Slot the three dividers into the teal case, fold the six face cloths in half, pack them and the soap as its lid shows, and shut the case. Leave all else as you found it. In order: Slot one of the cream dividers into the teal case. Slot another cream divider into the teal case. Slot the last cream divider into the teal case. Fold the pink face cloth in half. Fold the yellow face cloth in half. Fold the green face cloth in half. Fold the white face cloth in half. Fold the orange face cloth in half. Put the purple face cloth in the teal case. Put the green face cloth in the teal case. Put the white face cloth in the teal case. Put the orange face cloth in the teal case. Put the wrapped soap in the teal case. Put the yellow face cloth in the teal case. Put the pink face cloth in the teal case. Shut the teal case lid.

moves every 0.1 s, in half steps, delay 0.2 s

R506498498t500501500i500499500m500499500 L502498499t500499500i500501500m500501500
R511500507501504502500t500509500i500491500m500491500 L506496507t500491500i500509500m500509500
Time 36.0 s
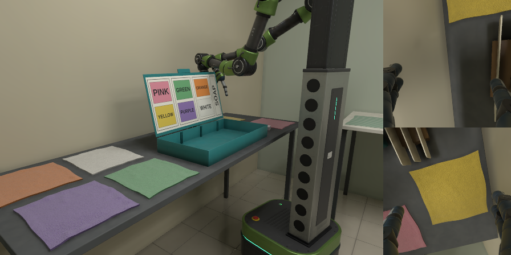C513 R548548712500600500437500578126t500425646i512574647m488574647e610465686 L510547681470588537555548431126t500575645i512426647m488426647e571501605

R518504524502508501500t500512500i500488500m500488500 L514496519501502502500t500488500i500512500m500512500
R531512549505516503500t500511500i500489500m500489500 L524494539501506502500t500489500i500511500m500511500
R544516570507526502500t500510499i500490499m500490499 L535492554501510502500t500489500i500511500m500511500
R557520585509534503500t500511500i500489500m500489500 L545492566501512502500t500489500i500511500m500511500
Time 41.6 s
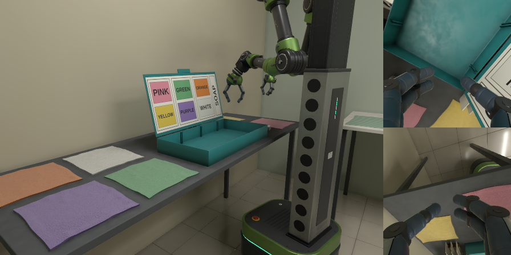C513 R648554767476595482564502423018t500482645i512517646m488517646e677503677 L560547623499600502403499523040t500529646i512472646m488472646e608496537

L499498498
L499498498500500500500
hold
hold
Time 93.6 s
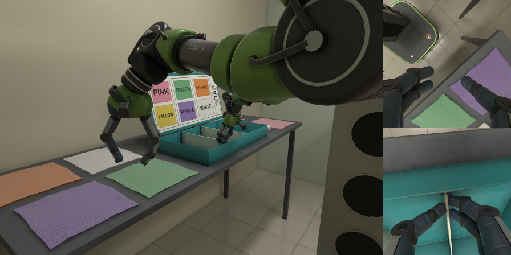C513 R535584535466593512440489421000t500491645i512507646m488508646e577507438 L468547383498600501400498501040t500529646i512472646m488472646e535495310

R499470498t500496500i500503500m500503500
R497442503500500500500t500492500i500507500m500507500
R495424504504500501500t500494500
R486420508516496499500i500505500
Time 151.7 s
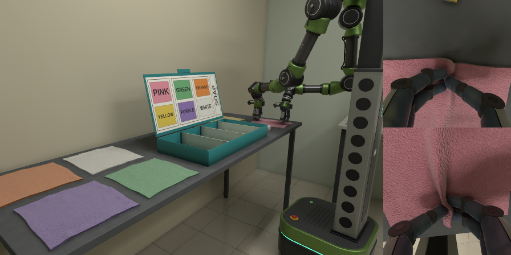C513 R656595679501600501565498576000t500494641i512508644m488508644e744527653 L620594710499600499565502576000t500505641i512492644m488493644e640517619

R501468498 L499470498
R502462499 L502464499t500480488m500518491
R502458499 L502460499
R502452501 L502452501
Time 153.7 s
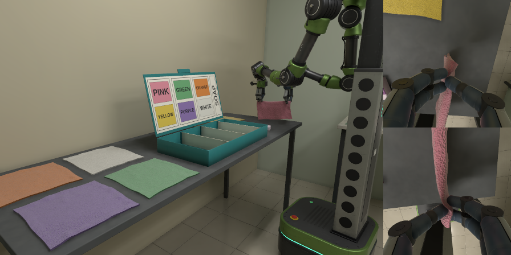C513 R661560685501600501565498576000t500494641i512508644m488508644e742527653 L624560716499600499565502576000t500505641i512492645m488493644e641516622

hold
hold
hold
hold
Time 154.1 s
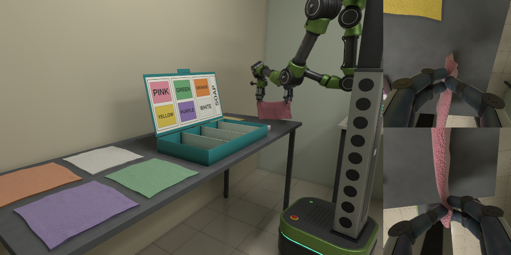C513 R661560685501600501565498576000t500494641i512508644m488508644e742527653 L624560716499600499565502576000t500505641i512492645m488493644e641516622

hold
hold
hold
hold
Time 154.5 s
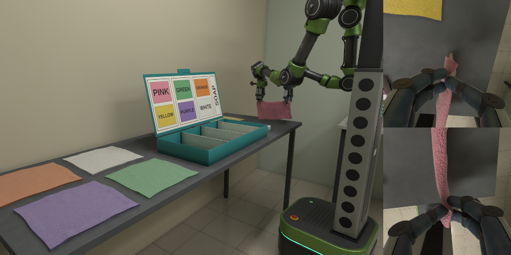C513 R661560685501600501565498576000t500494641i512508644m488508644e742527653 L624560716499600499565502576000t500505641i512492645m488493644e641516622

hold
hold
hold
hold
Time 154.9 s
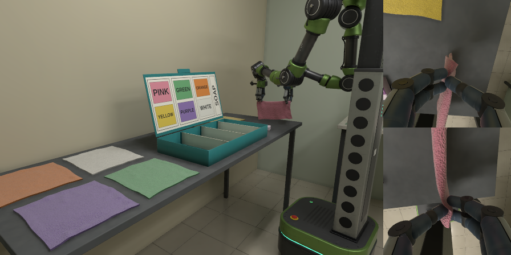C513 R661560685501600501565498576000t500494641i512508644m488508644e742527653 L624560716499600499565502576000t500505641i512492645m488493644e641516622

hold
hold
hold
hold
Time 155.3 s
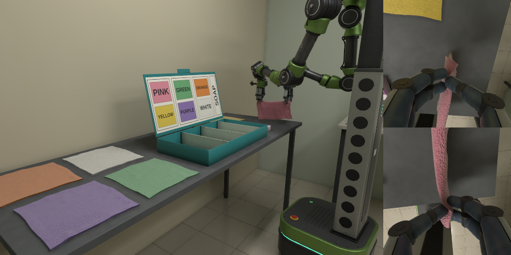C513 R661560685501600501565498576000t500494641i512508644m488508644e742527653 L624560716499600499565502576000t500505641i512492645m488493644e641516622

R499506496 L499506496
R498516494 L498516494
R495528489 L495528491
R492536486 L492536486
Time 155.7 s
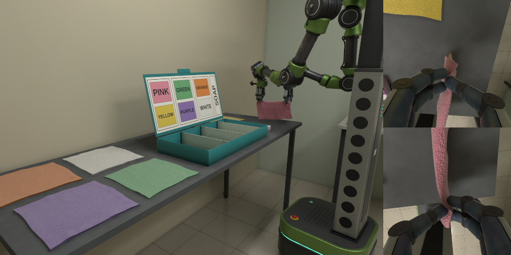C513 R661561684501600501565498576000t500494641i512508644m488508644e742527653 L624561716499600499565502576000t500505641i512492645m488493644e641516622

R489540483 L488540481
R486542479 L485542477
R482538474 L482538476
R481534470 L479532473
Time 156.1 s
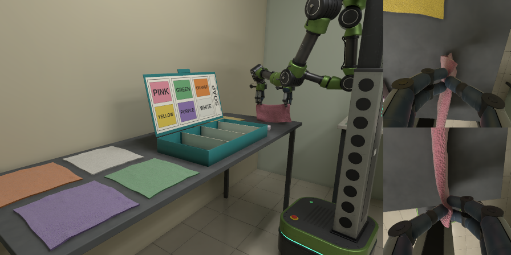C513 R659567682501600501565498576000t500494641i512508644m488508644e743527653 L622567714499600499565502576000t500505641i512492645m488493644e641517620

R478530469 L478530469
R478528467 L476528468
R476528468 L476528468
R476528468 L476528468
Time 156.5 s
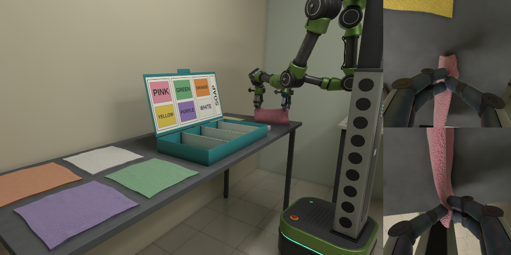C513 R655573678502600501565498576000t500494641i512508644m488508644e743527654 L619573709499600499565501576000t500505641i512492645m488493644e641519616

R476528468 L476530468
R478528469 L478530469
R478530469 L478530469
R478530469 L478530469
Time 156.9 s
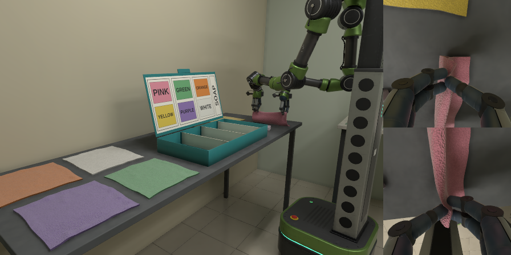C513 R651579672502600502565498576000t500494641i512508644m488508644e742527655 L614579704499600499565501576000t500505641i512492645m488493644e640520612

R478530467 L476528468
R476528468 L476528468
R476528468 L476528468
R476526468 L476526468
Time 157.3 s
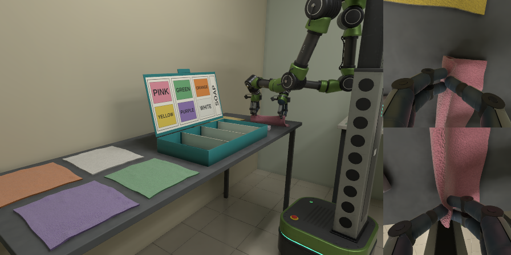C513 R647584667502600502565498576000t500494641i512508644m488508644e740527657 L610584699499600499565501576000t500505641i512492645m488493644e640521609

R475524466 L475524466
R475522466 L476522468
R479518471 L479518471
R485512477 L485512477
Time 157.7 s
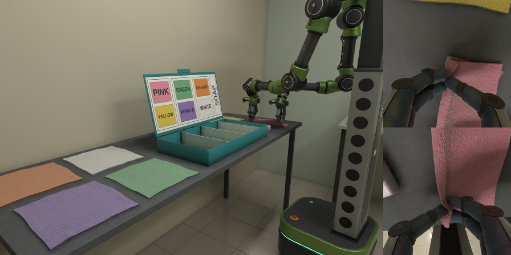C513 R642589662502600502565498576000t500494641i512508644m488508644e737527658 L606589693499600499565501576000t500505641i512492645m488493644e639522607

L492506486
R498502494
hold
hold
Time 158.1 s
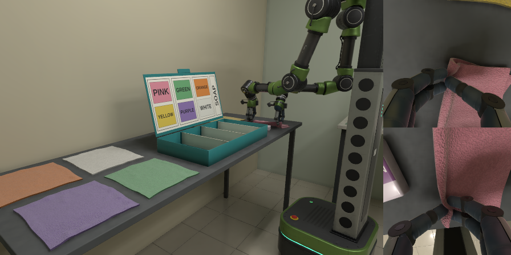C513 R640591658502600502565498576000t500494641i512508644m488508644e735527658 L603591690499600499565501576000t500505641i512492645m488493644e639522605

R499498498t500516491i500486493m500486493 L499498498t500484491i500515493m500514493
R499498496t500500499i500501499m500501499 L499498496t500500499i500500498m500499499
R498496494t500480504i500518502m500518502 L496496495t500521504i500482502m500481502
R498496494t500473504i500524502m500524502 L498496494t500528504i500475502m500475502
R496496495t500473504i500523502m500523502 L498496494t500527504i500477502m500476502
